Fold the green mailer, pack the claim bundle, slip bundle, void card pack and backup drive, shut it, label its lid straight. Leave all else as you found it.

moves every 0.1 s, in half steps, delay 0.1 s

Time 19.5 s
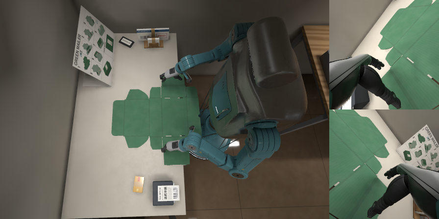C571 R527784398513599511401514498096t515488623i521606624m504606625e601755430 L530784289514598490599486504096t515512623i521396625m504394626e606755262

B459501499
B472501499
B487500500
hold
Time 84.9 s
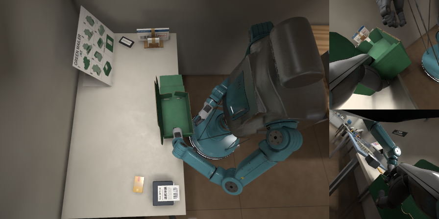C571 R556790325465584459444446436015t517526607i517567608m506544574e634756412 L527800309500600500513500401006t515463623i521444623m504440623e585739246

R478516495
R474502499
R474500499
R480502499
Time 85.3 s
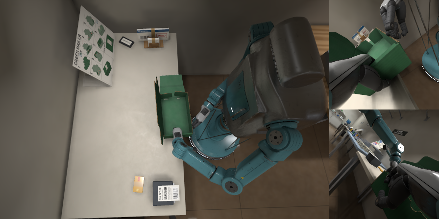C571 R552792324465584459445446436014t517526607i518566607m506544574e629757412 L527800309500600500513500401006t515463623i521444623m504440623e585739246

R488502500
Ri499502501
Ri499503501
Rt500499499i499505501
R496486512504500496500t500495500i498509501
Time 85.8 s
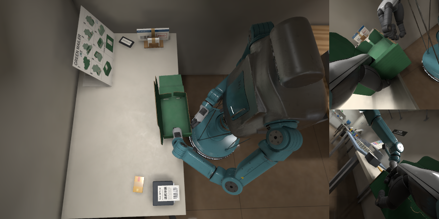C571 R552792324465584459445446436014t517526606i518566607m506544574e629757412 L526800309499600500513500401006t515463623i520444623m504440623e585739246

R501462530508498492500i498510501
R489436544514496488500t500497500i498509501
R473422549520494485500e449504525
R452432557524490489500i500499500
